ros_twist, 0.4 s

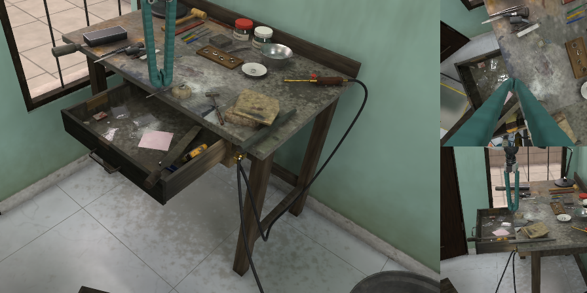R 634 724 818, 0 0 -100, 94 34 0, 0. Camera 679 -368 1486, 11 75 -65, 99 -8 8

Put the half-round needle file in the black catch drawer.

twist: {linear: {x: -0.040, y: -0.040, z: 0.001}, angular: {x: 0.35, y: -0.10, z: -1.31}}
gripper: {position: 0.014}
